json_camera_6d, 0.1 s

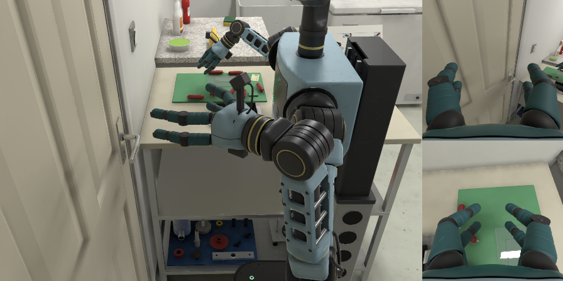R -31 -320 1699, -67 59 45, 6 -56 83, 40, tips 19 -27 131, 19 29 131, -19 31 132, -19 -30 132. L -40 -52 682, -77 -30 57, 64 -40 65, 112, tips 19 66 131, 19 -66 131, -19 -66 131, -19 66 131. Base. Camera 817, -1 -82 -57
{"right": {"position": [-0.031, -0.320, 1.699], "rotation": [-0.738, -0.581, -0.343, 0.057, -0.561, 0.826], "gripper": 0.040, "thumb": [0.019, -0.027, 0.131], "index": [0.019, 0.029, 0.131], "middle": [-0.019, 0.031, 0.132], "ring": [-0.019, -0.030, 0.132]}, "left": {"position": [-0.040, -0.052, 0.682], "rotation": [-0.034, -0.867, -0.498, 0.641, -0.401, 0.654], "gripper": 0.112, "thumb": [0.019, 0.066, 0.131], "index": [0.019, -0.066, 0.131], "middle": [-0.019, -0.066, 0.131], "ring": [-0.019, 0.066, 0.131]}, "base": [0.000, 0.000, 0.000]}

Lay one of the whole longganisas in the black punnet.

{"right": {"position": [-0.007, -0.347, 1.751], "rotation": [-0.759, -0.580, -0.295, 0.118, -0.569, 0.814], "gripper": 0.033, "thumb": [0.019, -0.024, 0.131], "index": [0.019, 0.024, 0.131], "middle": [-0.019, 0.025, 0.132], "ring": [-0.019, -0.024, 0.132]}, "left": {"position": [-0.040, -0.052, 0.682], "rotation": [-0.034, -0.867, -0.498, 0.641, -0.401, 0.654], "gripper": 0.112, "thumb": [0.019, 0.066, 0.131], "index": [0.019, -0.066, 0.131], "middle": [-0.019, -0.066, 0.131], "ring": [-0.019, 0.066, 0.131]}, "base": [0.000, 0.000, 0.000]}
